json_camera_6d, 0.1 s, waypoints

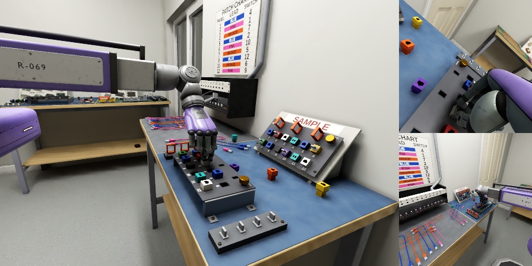R 17 63 526, -1 95 30, 38 28 -88, 1, tips 15 39 121, 23 60 122, 6 50 121, -9 31 78, -18 32 69. Base. Camera 285, 2 -96 -29
{"arm": {"position": [0.017, 0.063, 0.526], "rotation": [0.926, -0.100, 0.363, 0.376, 0.280, -0.883], "gripper": 0.001, "thumb": [0.015, 0.039, 0.121], "index": [0.023, 0.060, 0.122], "middle": [0.006, 0.050, 0.121], "ring": [-0.009, 0.031, 0.078], "little": [-0.018, 0.032, 0.069]}, "base": [0.000, 0.000, 0.000]}

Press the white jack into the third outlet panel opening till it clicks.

{"arm": {"position": [0.017, 0.069, 0.528], "rotation": [0.927, -0.101, 0.362, 0.376, 0.283, -0.882], "gripper": 0.000, "thumb": [0.016, 0.046, 0.120], "index": [0.023, 0.062, 0.123], "middle": [0.006, 0.051, 0.122], "ring": [-0.009, 0.031, 0.074], "little": [-0.017, 0.032, 0.067]}, "base": [0.000, 0.001, 0.000]}
